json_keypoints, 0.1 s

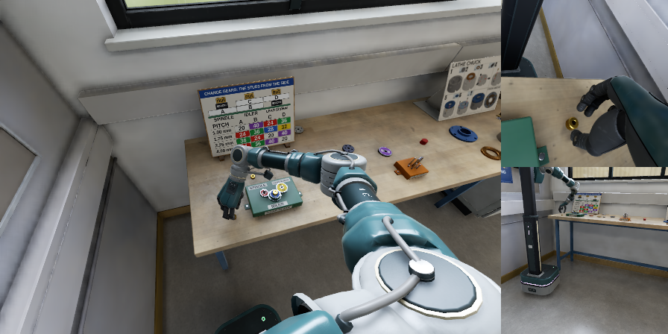R 460 -121 904, -5 7 -100, -63 77 9, 29, tips 15 25 124, 23 69 125, 6 69 125, -10 41 66, -22 39 59. Base. Head -25 51. Camera 123 -36 1600, 57 -26 -78, -42 -91 0
{"arm": {"points": [466.7, -129.2, 1023.6, 475.5, -139.8, 902.0, 445.0, -102.3, 906.2], "thumb": [15.2, 25.2, 124.2], "index": [23.3, 68.8, 125.4], "middle": [6.5, 68.5, 125.5], "ring": [-9.5, 40.5, 65.7], "little": [-21.6, 39.5, 59.3]}, "base": [0.0, 0.0, 0.000], "head": [-0.429, 0.894]}

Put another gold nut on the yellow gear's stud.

{"arm": {"points": [465.5, -127.9, 1024.0, 474.4, -138.6, 902.4, 443.7, -101.1, 906.6], "thumb": [15.1, 25.2, 124.3], "index": [23.3, 68.7, 125.4], "middle": [6.1, 69.3, 125.6], "ring": [-9.5, 40.4, 65.5], "little": [-21.3, 39.5, 58.8]}, "base": [0.1, -0.1, 0.000]}
